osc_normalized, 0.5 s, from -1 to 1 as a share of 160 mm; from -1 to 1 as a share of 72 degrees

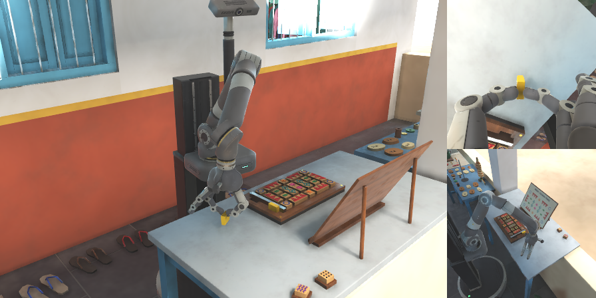R 526 -229 945, -3 -3 -100, -80 -60 5, 8, tips 0 -18 158, 30 110 168, 0 13 160, -30 111 167. Base. Camera 1573 -843 1652, -80 47 -36, 51 86 -2

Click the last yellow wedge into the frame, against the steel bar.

[-0.214, 0.458, 0.180, 0.002, -0.001, 0.359, 1.00, 0.000, 0.021, -0.011, 0.000, -0.040, 0.020, 0.000, -0.025, -0.015, 0.000, -0.041, 0.024, 0.000, 0.000, 0.000]
